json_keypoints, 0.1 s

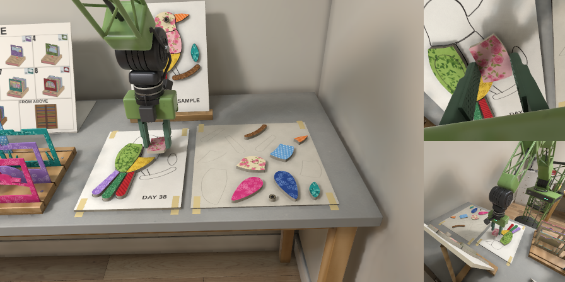R 952 163 30, 0 0 -100, 27 -96 0, 42. Camera 358 -220 503, 77 31 -56, 35 -94 -4
{"arm": {"points": [951.8, 163.4, 150.1, 943.6, 193.2, 30.1, 960.1, 133.5, 30.2]}}

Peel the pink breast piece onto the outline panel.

{"arm": {"points": [949.1, 183.1, 144.3, 941.1, 210.3, 24.4, 957.4, 156.7, 24.3]}}
